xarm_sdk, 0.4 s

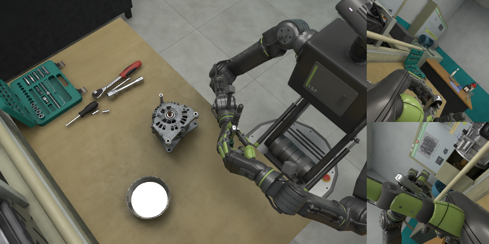R 476 0 1045, 0 99 17, 99 -3 14, 15, tips 123 5 34, 20 35 108, 5 34 82, -9 31 77, -25 31 78. L 483 -60 1112, -56 -81 -18, -82 57 -3, 7, tips 15 -36 124, 23 -58 125, 5 -58 125, -11 -43 56, -22 -42 51. Camera 855 181 1968, -30 -37 -88, -76 65 -1
right.set_servo_cartesian([475.6, -0.3, 1045.2, 40.4, -77.1, -131.2])
right.set_gripper_position(129)
right.move_thumb(122.9, 4.8, 33.8)
right.move_index(19.9, 35.2, 107.6)
right.move_middle(5.3, 33.6, 81.7)
right.move_ring(-9.0, 30.7, 77.4)
right.move_little(-24.6, 30.8, 77.6)
left.set_servo_cartesian([482.5, -59.7, 1112.2, -170.2, -79.7, -134.5])
left.set_gripper_position(64)
left.move_thumb(14.8, -35.7, 123.8)
left.move_index(23.2, -58.3, 125.2)
left.move_middle(5.4, -57.7, 124.7)
left.move_ring(-10.6, -42.6, 55.7)
left.move_little(-22.2, -42.3, 50.7)

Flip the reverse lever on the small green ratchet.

right.set_servo_cartesian([475.3, -0.3, 1045.3, 40.5, -77.1, -131.2])
right.set_gripper_position(130)
right.move_thumb(123.0, 4.7, 33.9)
right.move_index(19.9, 35.3, 107.7)
right.move_middle(5.3, 33.5, 81.1)
right.move_ring(-9.0, 30.3, 77.2)
right.move_little(-25.3, 30.5, 78.7)
left.set_servo_cartesian([483.6, -60.8, 1118.2, -178.4, -79.4, -142.8])
left.set_gripper_position(0)
left.move_thumb(17.3, -55.8, 115.6)
left.move_index(21.7, -47.4, 121.1)
left.move_middle(5.2, -49.0, 120.5)
left.move_ring(-10.8, -42.8, 55.4)
left.move_little(-21.9, -42.2, 50.7)
